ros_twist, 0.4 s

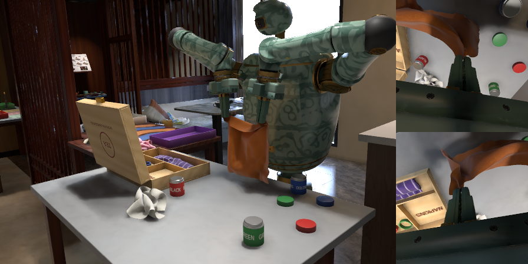R 362 -27 249, 8 13 -99, 1 99 13, 2. L 366 142 249, 9 -14 -99, 0 99 -14, 2. Base. Camera 1170 835 437, -61 -77 -21, -78 63 -5

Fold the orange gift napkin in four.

right_twist: {linear: {x: -0.005, y: 0.000, z: -0.003}, angular: {x: 0.01, y: 0.02, z: 0.00}}
right_gripper: {position: 0.004}
left_twist: {linear: {x: -0.005, y: 0.000, z: -0.002}, angular: {x: 0.00, y: 0.01, z: -0.01}}
left_gripper: {position: 0.004}
cmd_vel: {linear: {x: 0.000, y: 0.000}, angular: {z: 0.000}}
